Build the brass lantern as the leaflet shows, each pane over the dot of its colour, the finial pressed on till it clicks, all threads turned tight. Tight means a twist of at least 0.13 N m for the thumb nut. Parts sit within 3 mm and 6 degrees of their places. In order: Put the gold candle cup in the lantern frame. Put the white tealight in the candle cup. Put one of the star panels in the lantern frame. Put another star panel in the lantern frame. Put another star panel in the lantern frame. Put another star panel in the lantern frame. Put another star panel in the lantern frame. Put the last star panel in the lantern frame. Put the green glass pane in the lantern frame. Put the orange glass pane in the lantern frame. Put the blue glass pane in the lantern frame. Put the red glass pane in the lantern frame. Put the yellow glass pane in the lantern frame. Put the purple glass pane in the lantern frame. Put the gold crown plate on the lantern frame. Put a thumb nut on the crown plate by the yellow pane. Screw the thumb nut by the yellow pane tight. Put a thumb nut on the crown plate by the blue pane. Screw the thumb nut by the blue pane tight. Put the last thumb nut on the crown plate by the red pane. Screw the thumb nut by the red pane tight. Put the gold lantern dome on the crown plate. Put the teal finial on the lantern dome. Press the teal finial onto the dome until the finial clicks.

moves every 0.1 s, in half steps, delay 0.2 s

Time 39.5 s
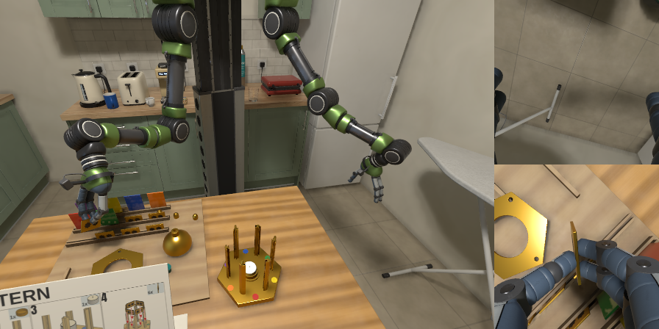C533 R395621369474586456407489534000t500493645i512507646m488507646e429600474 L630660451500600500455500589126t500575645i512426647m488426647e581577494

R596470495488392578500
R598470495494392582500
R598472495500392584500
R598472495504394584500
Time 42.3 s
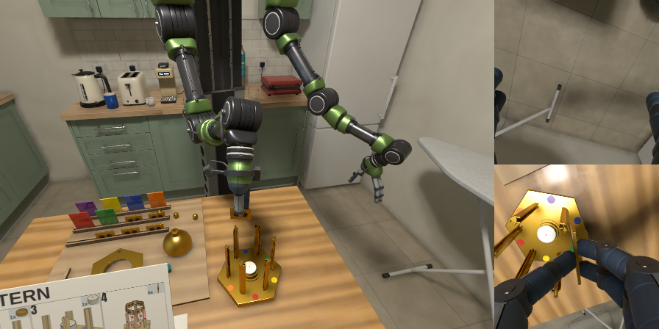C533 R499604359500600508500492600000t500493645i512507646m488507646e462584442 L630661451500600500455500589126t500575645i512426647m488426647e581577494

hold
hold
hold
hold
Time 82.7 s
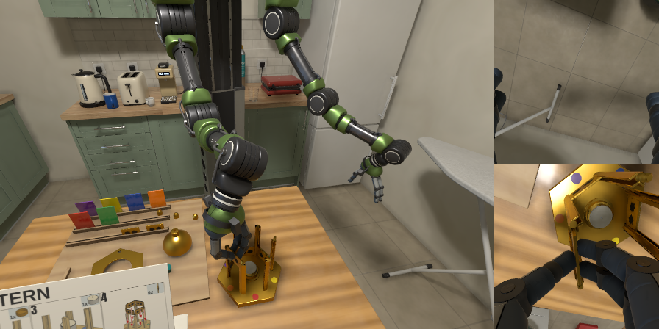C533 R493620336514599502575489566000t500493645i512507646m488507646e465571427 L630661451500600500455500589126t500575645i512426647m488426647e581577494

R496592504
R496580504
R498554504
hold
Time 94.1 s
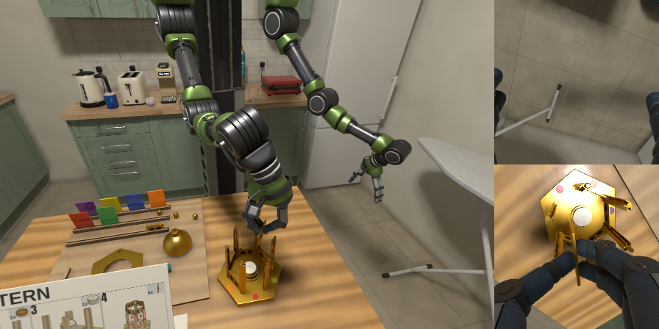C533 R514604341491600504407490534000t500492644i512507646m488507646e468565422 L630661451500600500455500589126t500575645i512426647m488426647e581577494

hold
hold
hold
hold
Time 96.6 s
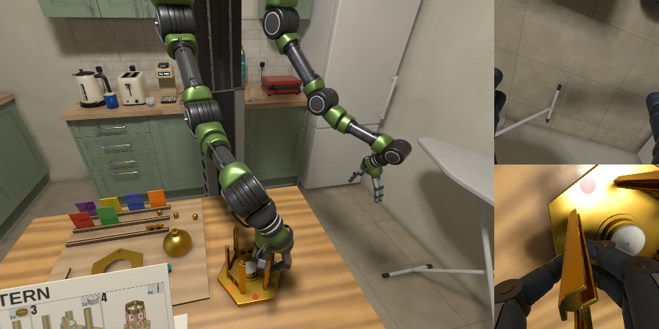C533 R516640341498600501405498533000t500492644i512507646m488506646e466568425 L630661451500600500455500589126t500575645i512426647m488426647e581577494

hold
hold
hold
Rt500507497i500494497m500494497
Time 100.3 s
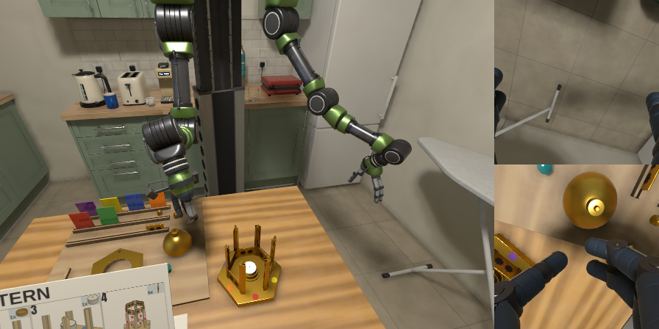C533 R453620370497600506446494584016t500483646i512516647m488516647e438598463 L630660451500600500455500589126t500575645i512426647m488426647e581577494

R381572557502548504500
R407566546502538502500
R443546530
hold
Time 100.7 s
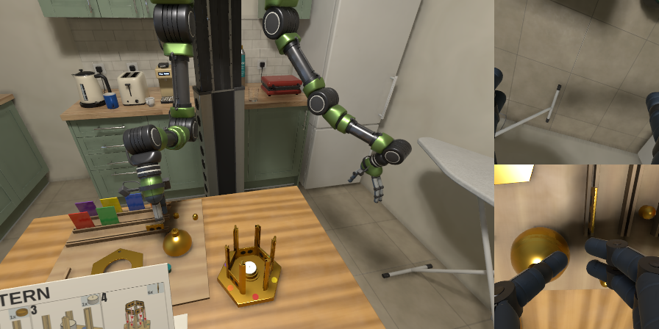C533 R432631380498600508472492596016t500483646i512516647m488516647e435601475 L630660451500600500455500589126t500575645i512426647m488426647e581577494

R490508504500504502500
R498502502
hold
hold
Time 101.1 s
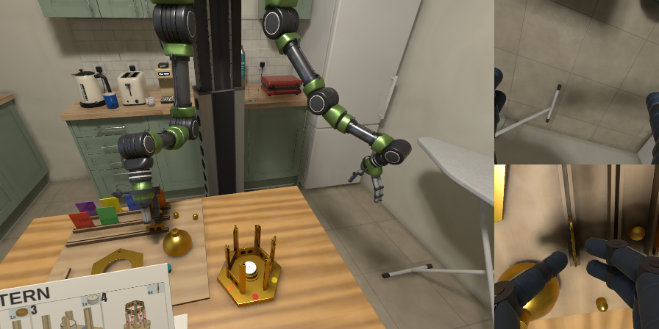C533 R427636382498600508479491597016t500483646i512516647m488516647e435601478 L630660451500600500455500589126t500575645i512426647m488426647e581577494

R500516502
R500532500
R500544500
R498542500
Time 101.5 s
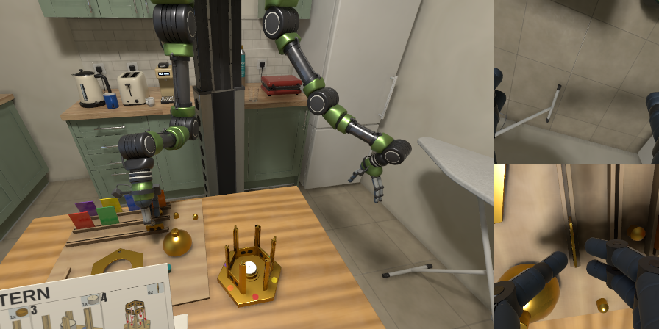C533 R427637382498600509479491597016t500483646i512516647m488516647e435601478 L630660451500600500455500589126t500575645i512426647m488426647e581577494

R498530502
hold
hold
Rt500505500i500496500m500496500
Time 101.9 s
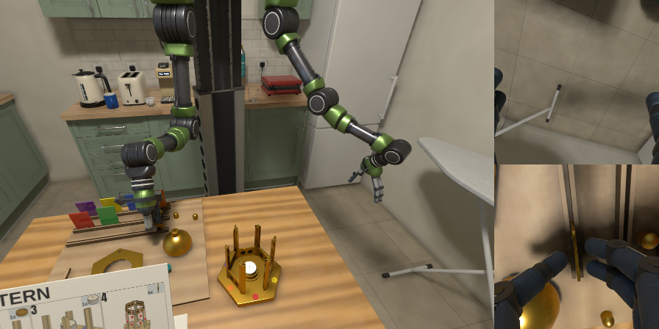C533 R427643382498600509479491597016t500483646i512516647m488516647e435601479 L630660451500600500455500589126t500575645i512426647m488426647e581577494

Rt500506500i500495500m500495500
Rt500506500i500495500m500495500
Rt500506500i500495500m500495500
Rt500506500i500495500m500495500
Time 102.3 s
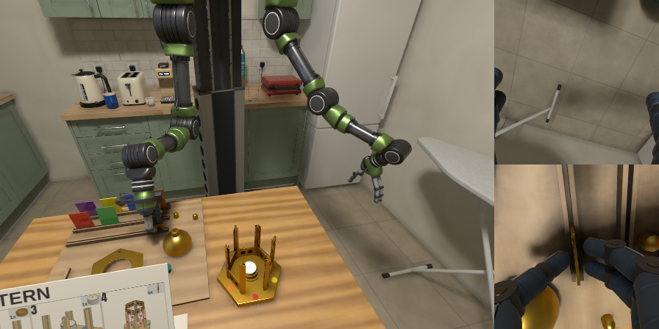C533 R427644382498600509479491597009t500487646i512513647m488513647e435601479 L630660451500600500455500589126t500575645i512426647m488426647e581577494

Rt500505500i500495500m500495500
Rt500501500i500495500m500497500
Rt500507497i500496498m500496498
Rt500513493i500492496m500491496
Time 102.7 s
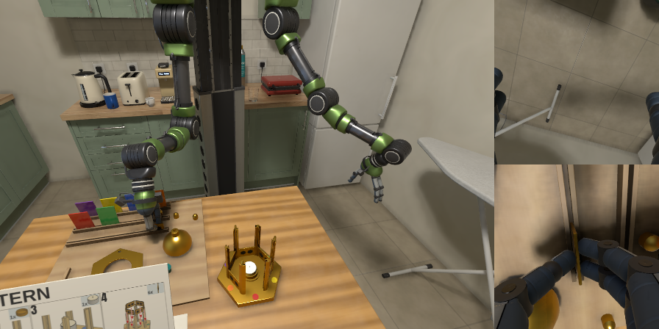C533 R427644382498600509479491597000t500492647i512509647m488509647e435601479 L630660451500600500455500589126t500575645i512426647m488426647e581577494

Rt500518490i500489494m500488494
Ri500488494
Rt500516492i500487494m500487494
hold
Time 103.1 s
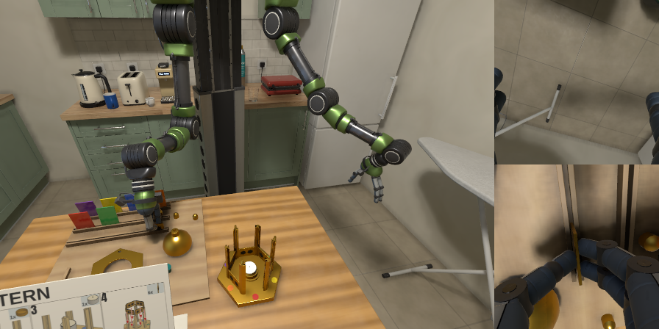C533 R427644382498600509479491597000t500493645i512508647m488508647e435601479 L630660451500600500455500589126t500575645i512426647m488426647e581577494

R500480500500496500500
R504448498500492500500
R514420492498468500500
R530408483494430500500
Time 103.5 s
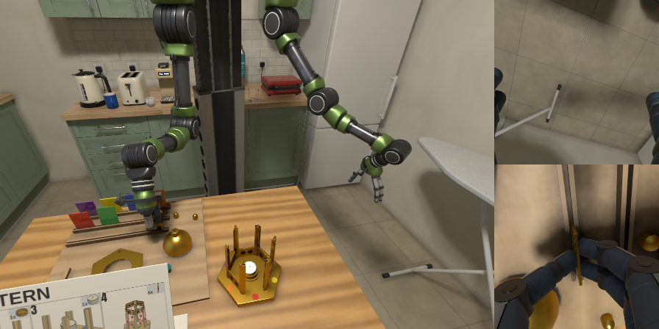C533 R427641382498600509478491597000t500494645i512508646m488508647e435601478 L630660451500600500455500589126t500575645i512426647m488426647e581577494

R543414477484398504500
R551426473470380511500
R553442475454378517500
R553452477443380522500
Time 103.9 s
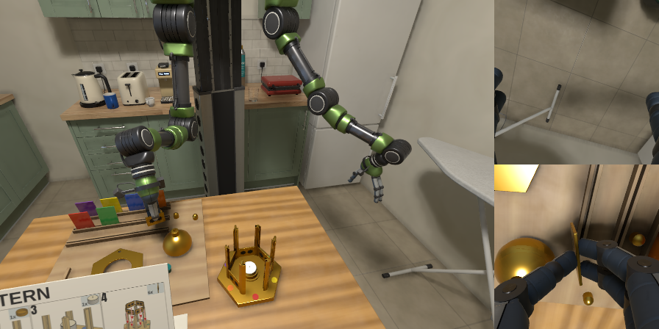C533 R432628379493600500438496578000t500494645i512508646m488508647e435601474 L630660451500600500455500589126t500575645i512426647m488426647e581577494

R551460479437384528500
R551464477433386536500
R551468475435388544500
R553472473441390554500
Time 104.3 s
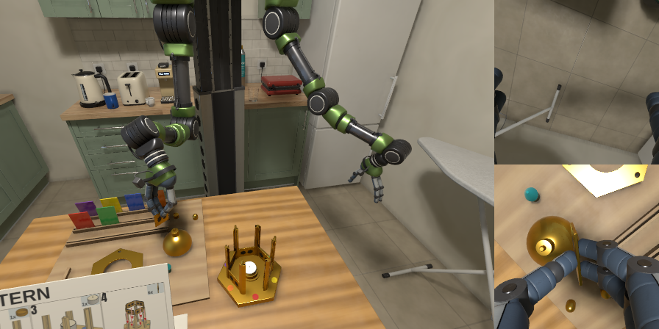C533 R440622374491594468405502532000t500494645i512508646m488508647e436601477 L630660451500600500455500589126t500575645i512426647m488426647e581577494

R555472471448392561500
R557472468454392569500
R557472466462394575500
R557472466468394581500
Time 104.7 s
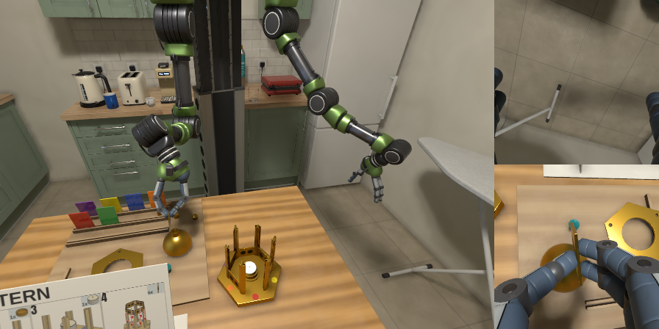C533 R449616368497574433409469471000t500494645i512508646m488508647e437602481 L630660451500600500455500589126t500575645i512426647m488426647e581577494

R559474464474396585500
R559474464478398587500
R561474462480400589500
R559476464480402591500
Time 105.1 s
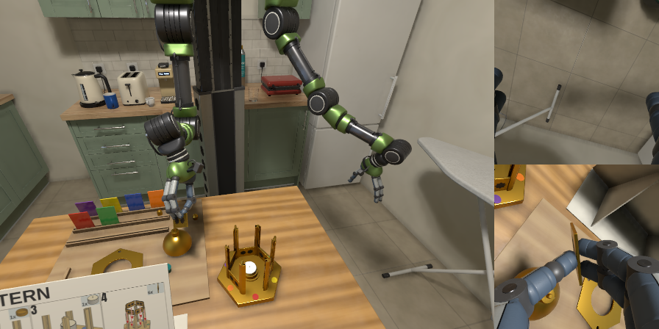C533 R459612362508563422460431440000t500494645i512508646m488508647e439601473 L630660451500600500455500589126t500575645i512426647m488426647e581577494

R561476464480402593500
R559478464480402593500
R561478464482402592500
R559480462484400592500
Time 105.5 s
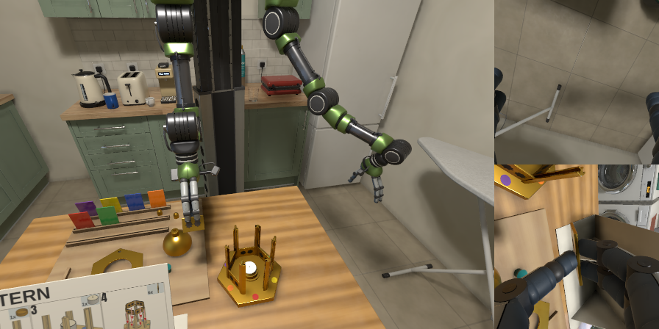C533 R469609356520561423531422446000t500494645i512508646m488508647e444598465 L630660451500600500455500589126t500575645i512426647m488426647e581577494

R559480462488400592500
R559482462492398592500
R559480462500398590500
R557482462510396586500
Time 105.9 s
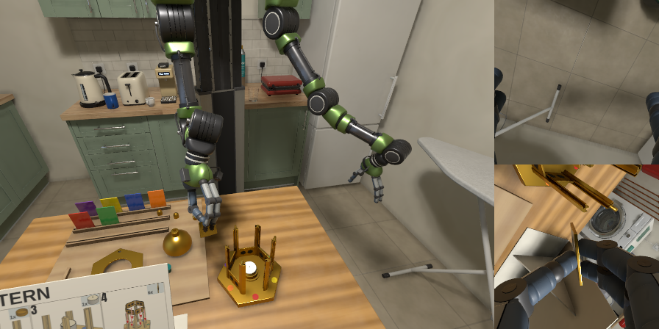C533 R478606351528566430580444479000t500494645i512508646m488508647e448596460 L630661451500600500455500589126t500575645i512426647m488426647e581577494

R555482463522394581500
R555486461534394577500
R553486461542392571500
R553488463550390563500t500515493
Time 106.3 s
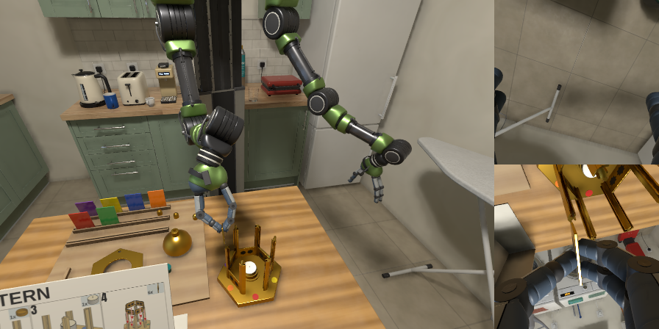C533 R488604344526586455593490536000t500494645i512508646m488508647e457589448 L630661451500600500455500589126t500575645i512426647m488426647e581577494

R551490463551386553500
R553492463547382545500
R553496463537376533500
R557502462525372521500
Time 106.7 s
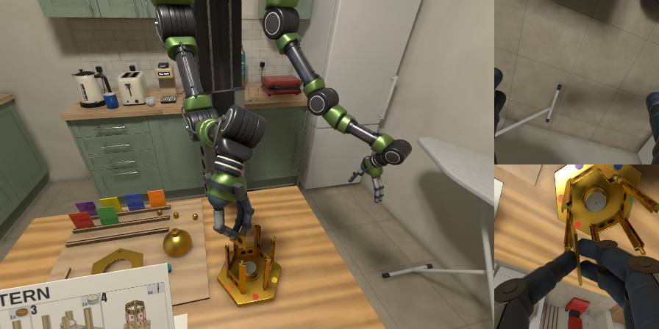C533 R497603339511599494556499583000t500493645i512508646m488508647e465575431 L630661451500600500455500589126t500575645i512426647m488426647e581577494

R551514467514382512500
R539532475504408504500
R524538485500440500500
hold
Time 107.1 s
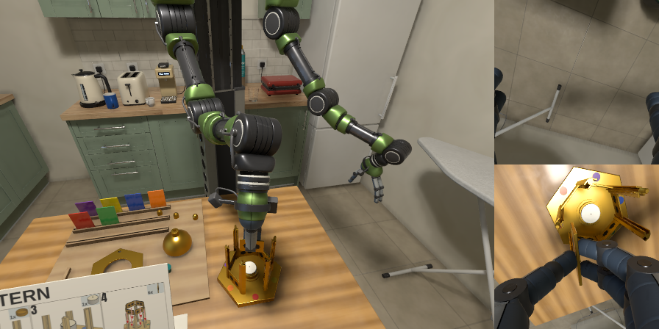C533 R506605333499600509495491599000t500493645i512508646m488508647e469565423 L630661451500600500455500589126t500575645i512426647m488426647e581577494

R504514500
R500504502498496498500
hold
hold
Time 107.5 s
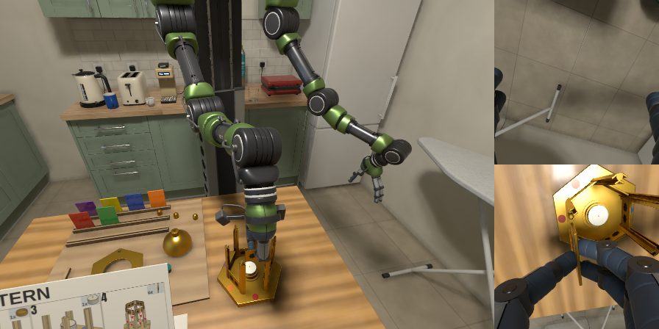C533 R507609332498600509482491598000t500493645i512508646m488508647e469565423 L630661451500600500455500589126t500575645i512426647m488426647e581577495

R494502500504500500500
R492506498508500500500
R492508498
R494510500
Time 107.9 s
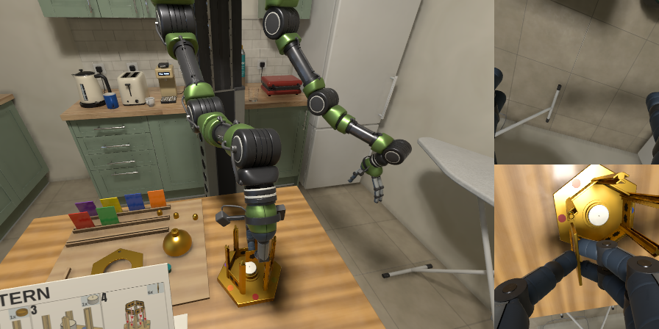C533 R507609332499600509482491598000t500493645i512508646m488508647e468565423 L630661451500600500455500589126t500575645i512426647m488426647e581577494

R496510502
R498512502
hold
hold
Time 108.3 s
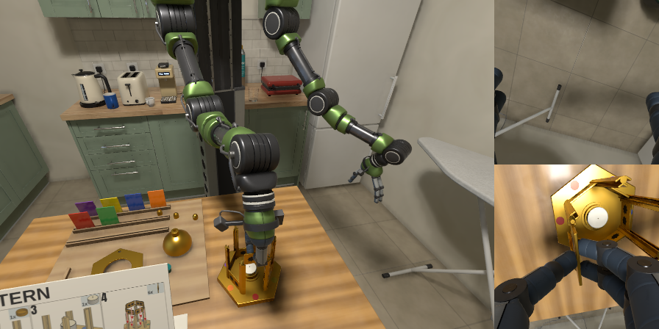C533 R506611332499599512482488598000t500493645i512508646m488508647e468564421 L630661451500600500455500589126t500575645i512426647m488426647e581577494

R498500502
hold
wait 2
R498522504498500500500
R498550504
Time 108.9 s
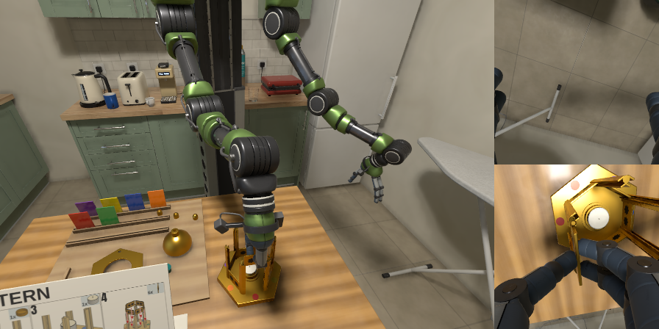C533 R506612332499599512482488598000t500493645i512508646m488508647e468564421 L630661451500600500455500589126t500575645i512426647m488426647e581577494

R498578504494500500500t500514493m500486493
R498592504490500498500
R498598504488500498500
R496600506488500498500
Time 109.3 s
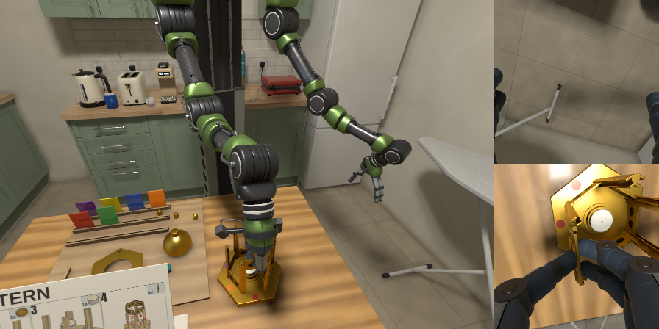C533 R506618332499599511482489598000t500493645i512508646m488508646e468565422 L630661451500600500455500589126t500575645i512426647m488426647e581577494

R498592504490500498500
R496580504
R498554502496500498500
hold
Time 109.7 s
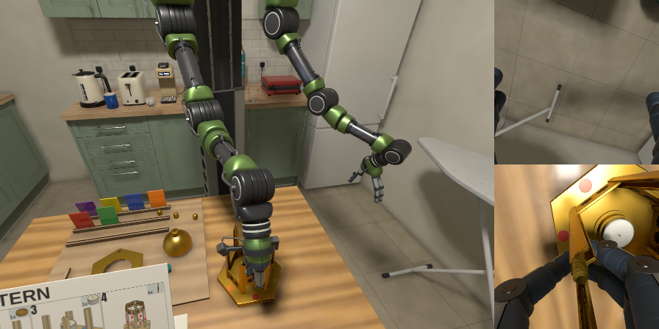C533 R506636332499600505481495598000t500493645i512508646m488508646e467569425 L630661451500600500455500589126t500575645i512426647m488426647e581577494

hold
hold
hold
Rt500511495i500490495m500490495
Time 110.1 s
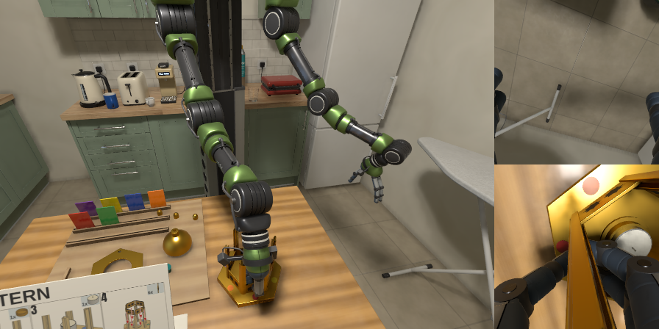C533 R506641332500600504481496598000t500493645i512508646m488508646e467568425 L630661451500600500455500589126t500575645i512426647m488426647e581577494

Rt500504499i500497499m500497499
Rt500499500i500501500m500501500
Rt500498500i500502500m500502500
R498498504t500497500i500503500m500503500
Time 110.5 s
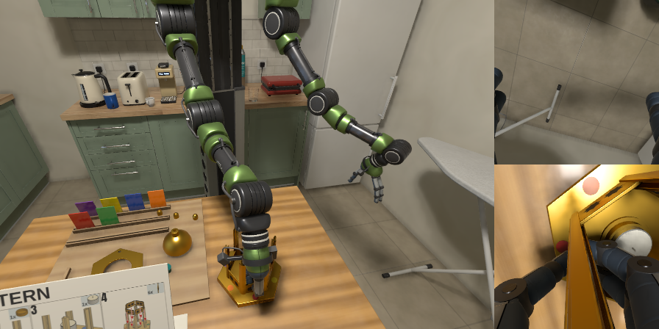C533 R506641332500600503481497598000t500493646i512508646m488508646e467568425 L630661451500600500455500589126t500575645i512426647m488426647e581577494

Rt500496500i500504500m500504500
Rt500492499i500506500m500506500
Rt500494499i500504500m500504500
Rt500496500
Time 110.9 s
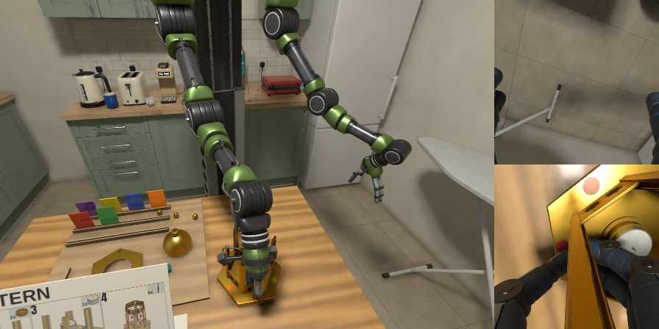C533 R506641332500600503481497598007t500489646i512512647m488512647e467569425 L630661451500600500455500589126t500575645i512426647m488426647e581577494

hold
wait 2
R498466502
R498434502
R498402502
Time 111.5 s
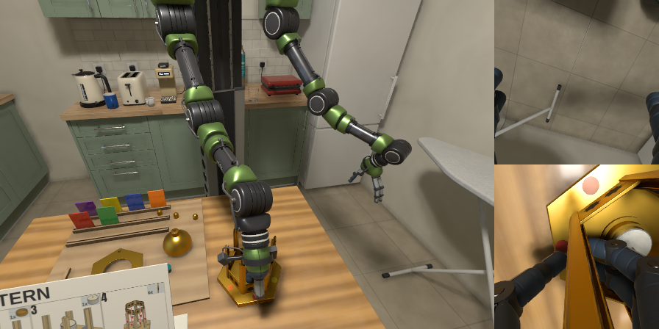C533 R506641332500600503481497598015t500483646i512515647m488515647e467569425 L630661451500600500455500589126t500575645i512426647m488426647e581577494

R496388504
R496380504500502500500
R490378506500510500500i500501500m500501500
R468390517500542500500
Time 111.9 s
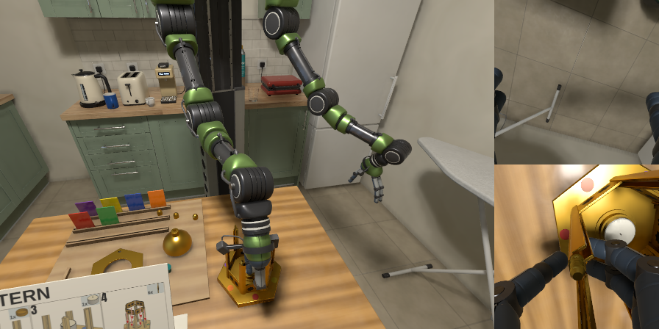C533 R506627332500600503482497598015t500483646i512515647m488515647e466571427 L630661451500600500455500589126t500575645i512426647m488426647e581577494

R441408530500580498500
R421434540492610492500
R411456544482624484500
R409476546467624475500
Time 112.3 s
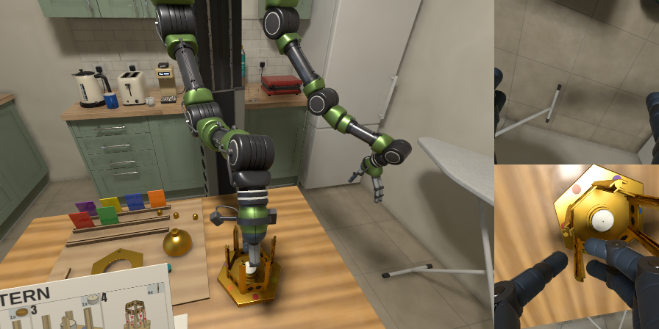C533 R501610334502600503506497600016t500483646i512516647m488516647e465573429 L630661451500600500455500589126t500575645i512426647m488426647e581577494

R411486546457622465500
R413494546449616455500
R415498546445612445500
R413500546446608437500
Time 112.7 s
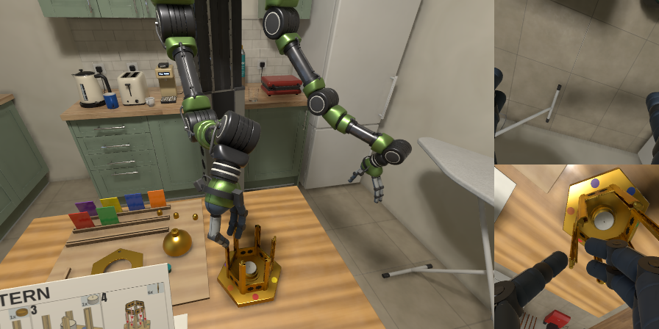C533 R488606341512598481567506574016t500483646i512516647m488516647e459585441 L630661451500600500455500589126t500575645i512426647m488426647e581577494

R413502546450604431500
R411504546460604425500
R411506546470604421500
R409506544480602417500
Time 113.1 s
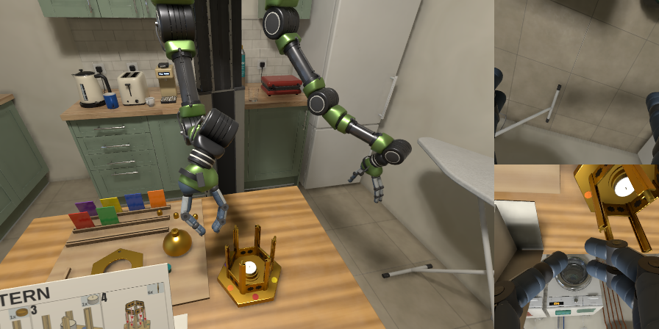C533 R477605346520583449595495530016t500483646i512516647m488516647e452593454 L630660451500600500455500589126t500575645i512426647m488426647e581577494

R407508544488602412500
R407508546496600410500
R405510547502600408500
R407510546504598408500
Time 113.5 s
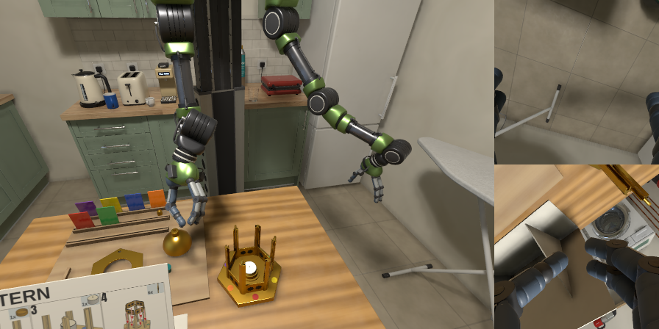C533 R461606353517564425582448475016t500483646i512516647m488516647e443599467 L630661451500600500455500589126t500575645i512426647m488426647e581577494

R407510546506598408500
R407512546504598406500
R407512544502598406500
R409514544502598406500
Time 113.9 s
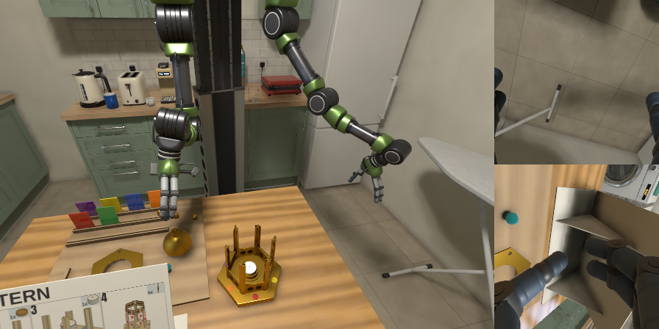C533 R446608360506559420523421444016t500483646i512516647m488516647e438600473 L630660451500600500455500589126t500575645i512426647m488426647e581577494

R409512544500598408500
R411514544500600410500
R411516544502602410500
R413516542504604412500
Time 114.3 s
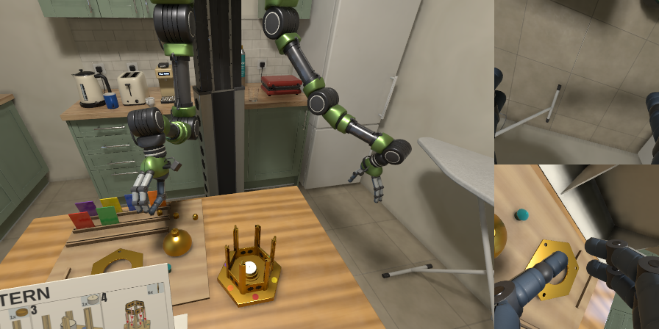C533 R431610367493560420453428450016t500483646i512516647m488516647e436602481 L630660451500600500455500589126t500575645i512426647m488426647e581577494

R413516542510604414500
R415516540516606418500
R415516538524606421500
R419516534534608427500
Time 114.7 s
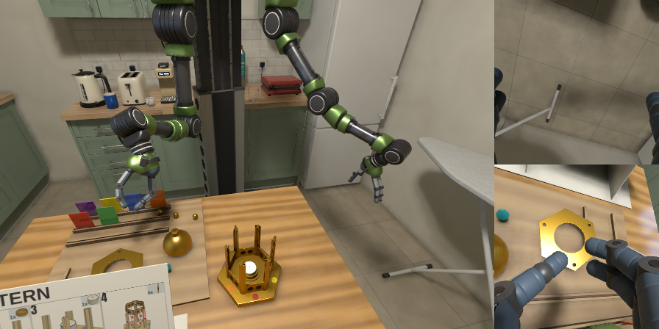C533 R417613373480569431407464490016t500483646i512516647m488516647e435602486 L630660451500600500455500589126t500575645i512426647m488426647e581577494

R421516532542608433500
R425518530548610439500
R425518528553610445500
R425522528557612450500
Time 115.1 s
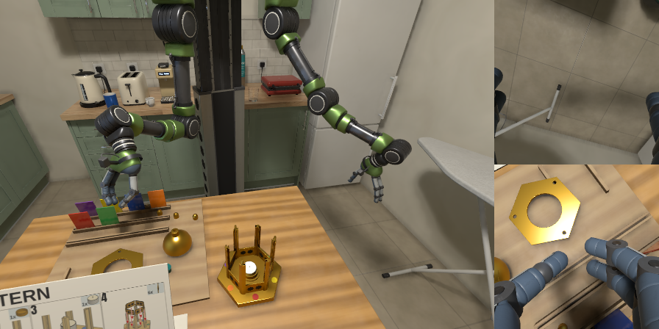C533 R406616379478586454407496536016t500483646i512516647m488516647e433602483 L630660451500600500455500589126t500575645i512426647m488426647e581577494

R427524528555610457500
R435528528543600469500
R449528523528584481500
R466522517514556492500
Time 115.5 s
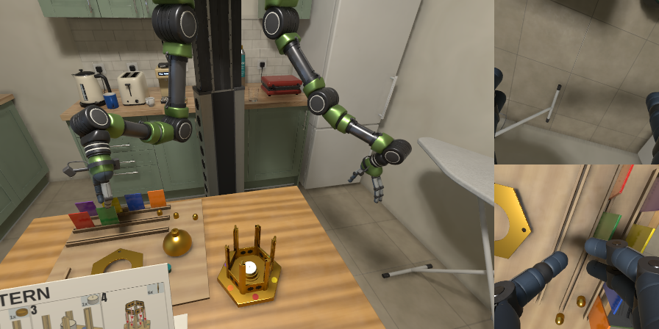C533 R392620384491600497450498587016t500483646i512516647m488516647e425599470 L630660451500600500455500589126t500575645i512426647m488426647e581577494

hold
hold
hold
hold
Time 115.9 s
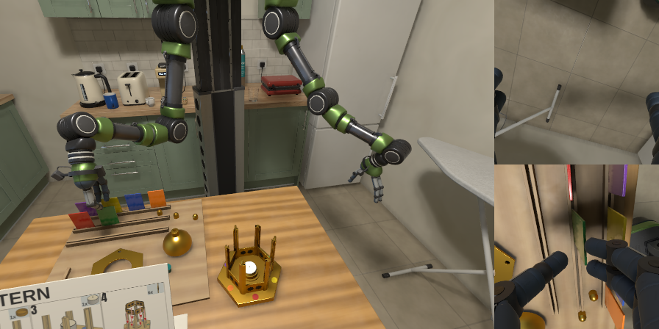C533 R387624387498600508478492597016t500483646i512516647m488516647e424599469 L630660451500600500455500589126t500575645i512426647m488426647e581577494

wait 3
R500500504
hold
hold
R500498502
hold
hold
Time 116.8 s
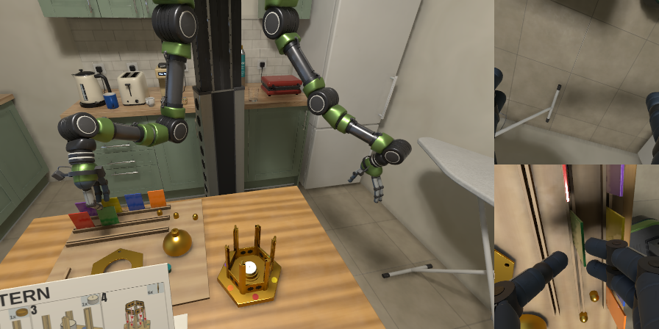C533 R387624387498600508479492597016t500483646i512516647m488516647e424599469 L630660451500600500455500589126t500575645i512426647m488426647e581577494

R498522510494500498500
R496544518490500496500
R497564520490500496500
R498566514492500498500
R500548508
R500528504
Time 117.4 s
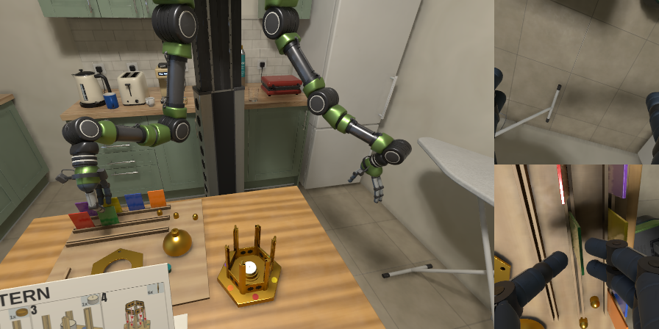C533 R387631389500600504478496598016t500483646i512516647m488516647e427600474 L630660451500600500455500589126t500575645i512426647m488426647e581577494

hold
Rt500505500i500496500m500496500
Rt500506500i500495500m500495500
Rt500506500i500495500m500495500
